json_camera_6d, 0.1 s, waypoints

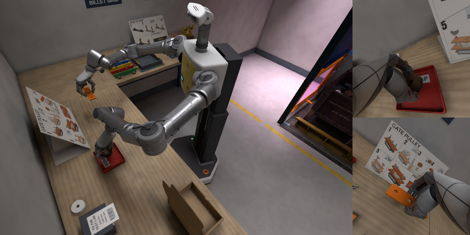R -556 -156 1156, -4 70 71, -80 40 -44, 32, tips 14 25 134, 26 73 135, 7 73 136, -12 46 60. L -386 186 1010, -4 69 72, 51 -61 61, 51, tips 13 -17 134, 26 -84 135, 7 -84 135, -11 -46 60. Base. Camera 938, 4 -70 -72
{"right": {"position": [-0.556, -0.156, 1.156], "rotation": [0.596, 0.591, -0.544, -0.802, 0.404, -0.440], "gripper": 0.032, "thumb": [0.014, 0.025, 0.134], "index": [0.026, 0.073, 0.135], "middle": [0.007, 0.073, 0.136], "ring": [-0.012, 0.046, 0.060]}, "left": {"position": [-0.386, 0.186, 1.010], "rotation": [-0.860, -0.392, 0.326, 0.508, -0.606, 0.612], "gripper": 0.051, "thumb": [0.013, -0.017, 0.134], "index": [0.026, -0.084, 0.135], "middle": [0.007, -0.084, 0.135], "ring": [-0.011, -0.046, 0.060]}, "base": [0.000, 0.000, 0.000]}

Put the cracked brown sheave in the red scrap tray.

{"right": {"position": [-0.556, -0.157, 1.155], "rotation": [0.596, 0.591, -0.544, -0.802, 0.404, -0.440], "gripper": 0.017, "thumb": [0.010, 0.054, 0.125], "index": [0.024, 0.060, 0.132], "middle": [0.007, 0.060, 0.130], "ring": [-0.012, 0.046, 0.060]}, "left": {"position": [-0.386, 0.188, 1.011], "rotation": [-0.860, -0.393, 0.326, 0.509, -0.605, 0.613], "gripper": 0.037, "thumb": [0.014, -0.030, 0.133], "index": [0.025, -0.078, 0.134], "middle": [0.007, -0.077, 0.133], "ring": [-0.011, -0.045, 0.061]}, "base": [0.000, 0.000, 0.000]}
